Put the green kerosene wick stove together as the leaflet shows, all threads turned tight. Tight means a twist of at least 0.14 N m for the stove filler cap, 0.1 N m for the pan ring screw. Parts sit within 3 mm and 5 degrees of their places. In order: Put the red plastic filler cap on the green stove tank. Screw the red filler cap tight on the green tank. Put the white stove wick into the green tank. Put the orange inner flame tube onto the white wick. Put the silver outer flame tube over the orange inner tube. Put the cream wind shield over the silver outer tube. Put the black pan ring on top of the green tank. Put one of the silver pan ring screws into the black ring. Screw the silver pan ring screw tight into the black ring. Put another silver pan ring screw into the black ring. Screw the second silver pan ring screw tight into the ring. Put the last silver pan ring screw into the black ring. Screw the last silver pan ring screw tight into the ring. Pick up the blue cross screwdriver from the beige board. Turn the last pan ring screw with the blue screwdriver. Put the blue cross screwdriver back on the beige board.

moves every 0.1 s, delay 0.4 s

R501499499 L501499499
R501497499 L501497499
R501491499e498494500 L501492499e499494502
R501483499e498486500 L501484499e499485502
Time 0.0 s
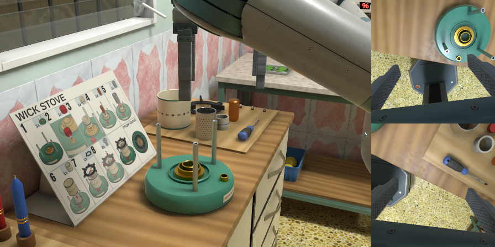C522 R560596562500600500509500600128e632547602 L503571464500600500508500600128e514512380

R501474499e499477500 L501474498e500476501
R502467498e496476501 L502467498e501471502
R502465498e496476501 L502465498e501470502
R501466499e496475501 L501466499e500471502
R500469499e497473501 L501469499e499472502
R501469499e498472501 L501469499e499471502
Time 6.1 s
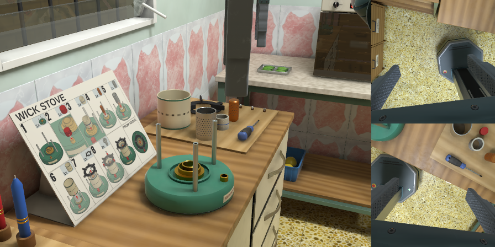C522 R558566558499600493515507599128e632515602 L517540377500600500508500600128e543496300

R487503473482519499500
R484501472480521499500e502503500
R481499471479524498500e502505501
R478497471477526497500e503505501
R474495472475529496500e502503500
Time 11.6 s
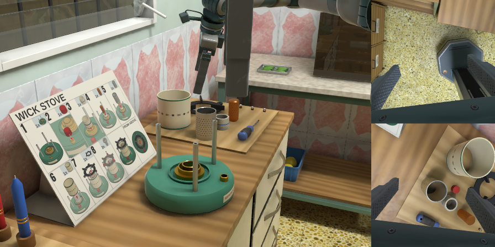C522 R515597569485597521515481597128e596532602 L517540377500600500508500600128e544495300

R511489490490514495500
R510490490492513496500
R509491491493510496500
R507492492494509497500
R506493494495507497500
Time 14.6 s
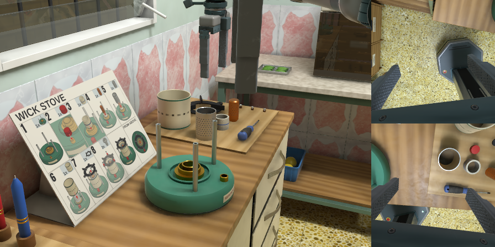C522 R530590575500600500546500589128e605529617 L525540391500600500508500600128e552495315

B478449502
B482458502
B487469501
B493482500
R499498496
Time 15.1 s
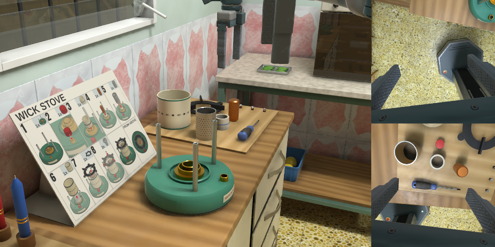C522 R543591602500600500545500589128e618529645 L539540417500600500507500600128e568495342

hold
hold
hold
hold
hold
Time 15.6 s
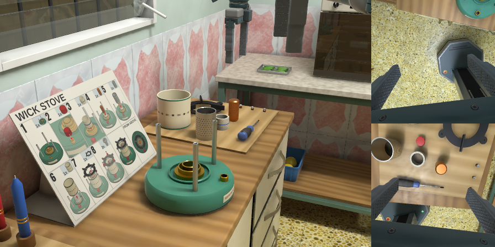C522 R548591612500600500545500589128e622529653 L545540428500600500507500600128e573496350

L502499501
hold
hold
hold
hold
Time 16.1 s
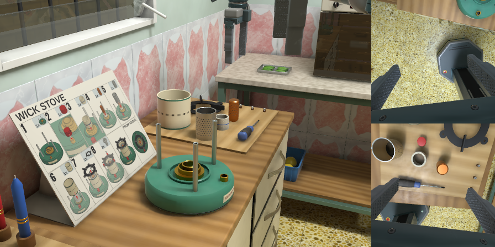C522 R548591612500600500545500589128e622529653 L545540428500600500507500600128e573495350

hold
R497504499500500500493
R490510498
R478522496500500500493
R467532495
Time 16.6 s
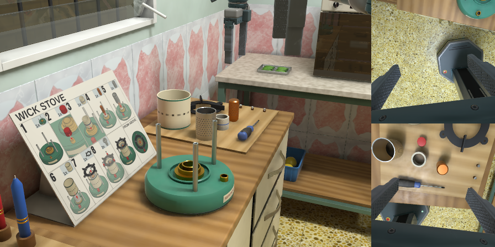C522 R548591611500600500545500589128e622529653 L545540427500600500507500600128e573495350

R457542494500500500493
R452549493500500501500
R452555493500500501493
R458560494e459520482
R470565496501500501493e467522484
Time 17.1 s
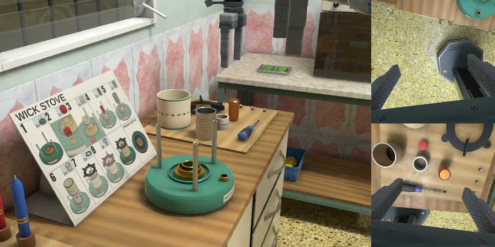C522 R540599611501600500545500589107e614532651 L545540427500600500507500600128e573495350

R482569497e476523487
R492570498501500502493
R498567499
R501554500500500501493
R501539500
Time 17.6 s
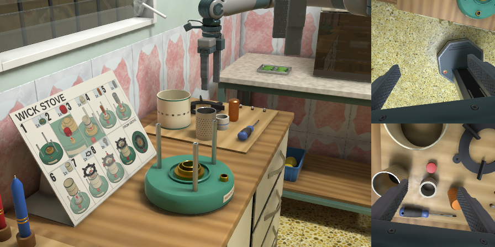C522 R525620609501600500545500589093e599539645 L544540427500600500507500600128e573495350

R501522500500500501493
hold
R501503499500500501493
hold
R501499500500500500493
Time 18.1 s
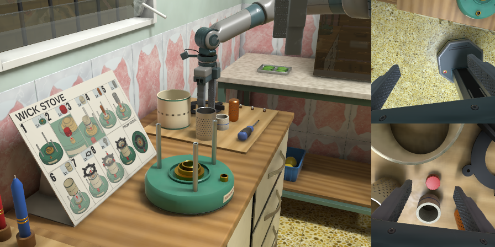C522 R523642609501600500545500589072e596547643 L545540427500600500507500600128e573495350

R501499500
hold
R501502499
R501505499
R501512499
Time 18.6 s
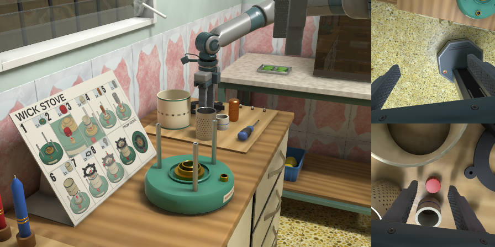C522 R524644609500600500545500589058e597548643 L545540427500600500507500600128e573495350

R501516500500500500497
R501517500
R501514500
hold
hold
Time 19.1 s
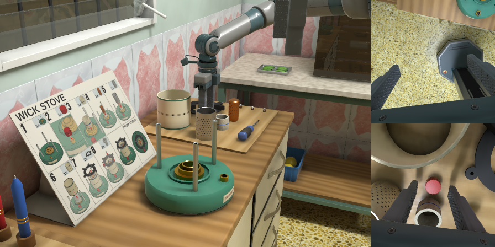C522 R524647609500600500545500589055e596549642 L545540427500600500507500600128e573495350

hold
hold
R501499499500500501493
hold
R501499499500500500493
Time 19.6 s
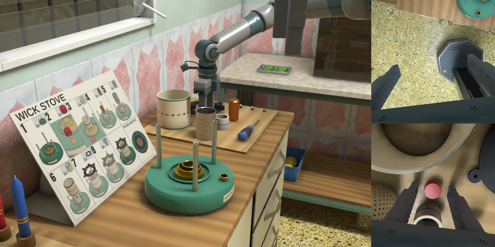C522 R524650609500600500545500589055e596551642 L545540427500600500507500600128e573495350

hold
R501499500500500500493
hold
R501499500500500500493
hold
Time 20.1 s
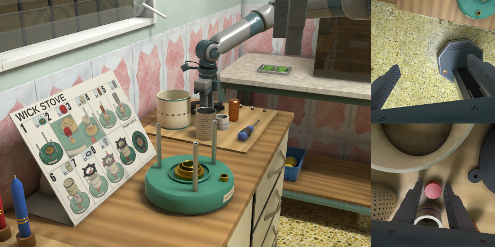C522 R524650609500600500545500589041e596551642 L545540427500600500507500600128e573495350

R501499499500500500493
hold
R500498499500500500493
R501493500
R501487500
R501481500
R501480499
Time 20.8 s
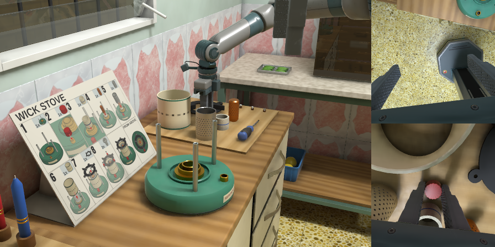C522 R524650609500600500545500589031e596551642 L545540427500600500507500600128e573495350

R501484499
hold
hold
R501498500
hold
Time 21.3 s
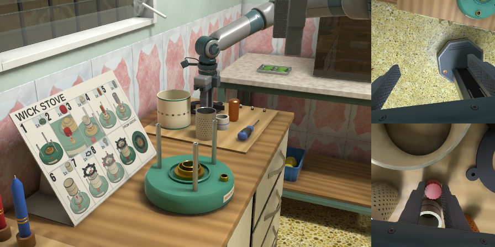C522 R524645609500600500545500589031e597549643 L545540427500600500507500600128e573495350

hold
hold
hold
R501491500e498493500
R501481500
R501461500
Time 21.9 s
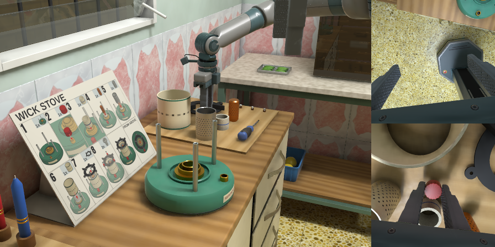C522 R523644609500600500545500589031e597548643 L545540427500600500507500600128e573495350

R502445498500498500500
R501432490500490500500
R502430480500479500500
R503442465500461500500
R504459451500446500500e478485489
R504473441500434499500e470489484
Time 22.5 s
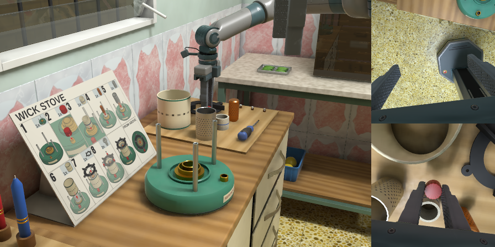C522 R524630609500600500543500590031e599542645 L545540427500600500507500600128e573495350

R504481436501429499500e466490481
R504483434500427500500
R505483434500427500500
R505483434500426500500
R505483434500426500500
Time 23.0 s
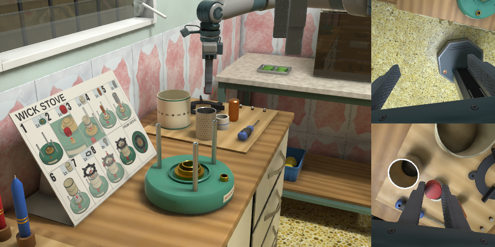C522 R524615594500600500487500599031e592536642 L545540427500600500507500600128e573496350

R504484434500426500500e460493468
R504484434500426500500e460491466
R504484434499426500500e460491462
R505484434499426500500e461493461
R505484435500426500500e461493457
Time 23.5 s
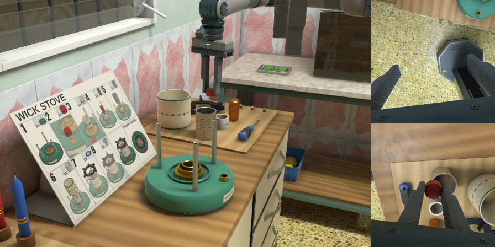C522 R525608569500600500411500545031e578534632 L545540427500600500507500600128e573496350

R505484435500426500500e462493455
R505484435500426500500e463491451
R504484435500426500500
R504484435499426500500
R504483435499426500500
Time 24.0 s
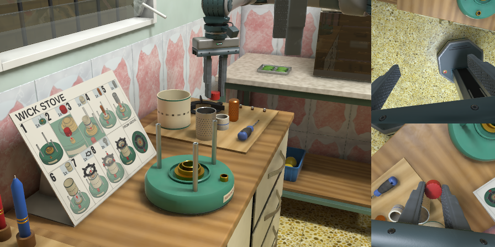C522 R526602541500600500418500442031e563531617 L545540427500600500507500600128e573495350

R505484435499426500500
R505484435500427500500e474491443
R505484435500426500500
R505487436500428500500
R505500442499434500500
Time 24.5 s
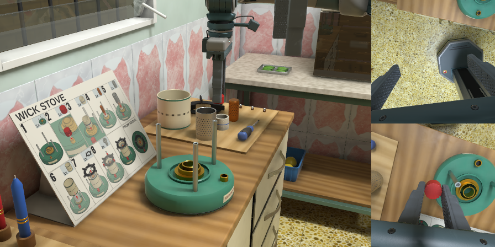C522 R526597518500600500493500400031e550528597 L545540427500600500507500600128e573496350

R504515452499444500500
R503525468499462500500
R502526484
R502519494
R502511499499497501500
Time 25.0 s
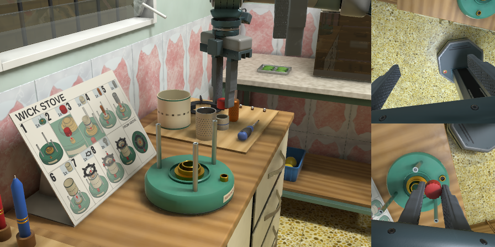C522 R527593494500600501576500436031e541527576 L545540426500600500507500600128e573496350

hold
hold
hold
hold
hold
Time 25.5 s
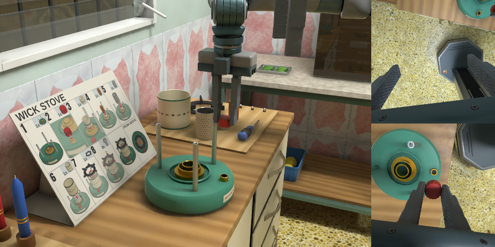C522 R527601488500600500590500457031e540532572 L545540427500600500507500600128e573496350

hold
R501499503
R501499504
hold
hold
hold
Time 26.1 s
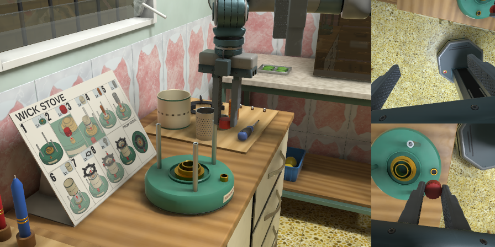C522 R527601488500600500590500457031e540532572 L545540427500600500507500600128e573496350

hold
R501503501e500501499
R501509500500499500500e499502498
R502521500500497500500e500512498
R502533499500495500500e500520497
R503546499500494500500
R503555499500494500500
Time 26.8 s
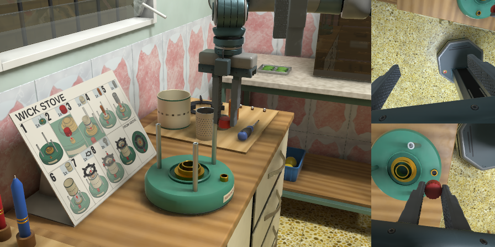C522 R527602488500600500590500457031e540532572 L545540427500600500507500600128e573495350

R503558499
R502556500500497501500
R502547500
R501538500
R501528500
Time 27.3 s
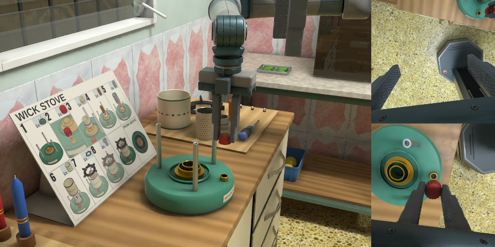C522 R528617488500600500593500463031e541542571 L545540427500600500507500600128e573495350

R501521501
R501515501
R501512501
hold
hold
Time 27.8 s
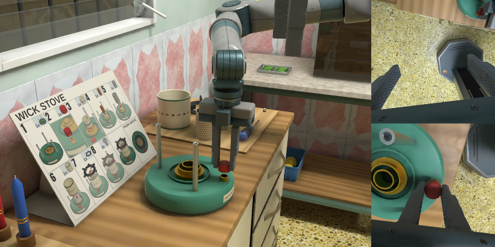C522 R528633487500600501594500465031e542552570 L545540427500600500507500600128e573495350

hold
R501500502500509500500
R501500502500521500500
R501501502500542500500
R501501502500559500500e503512502
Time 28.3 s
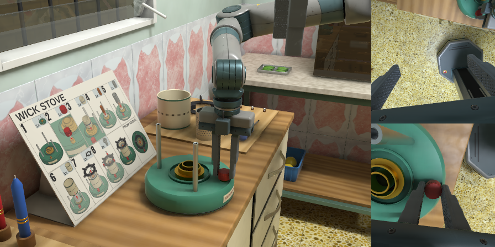C522 R528637487500600500594500465031e542554570 L545540427500600500507500600128e573495350

R501501502500572500500
R501501502500579500500
R501501502500581500500
R501501502500582500500
R501501501500582500500
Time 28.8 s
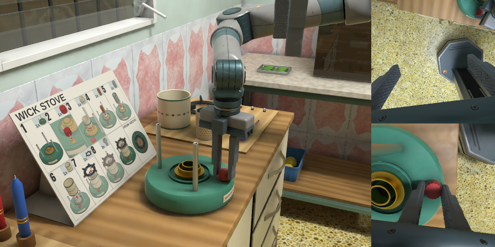C522 R528637487500600500571500429031e543557570 L545540427500600500507500600128e573495350

R501501501500582500500
R501501501500582500500
R501501501500582500500e507520499
R501501501500582500500
R501501501500582500500
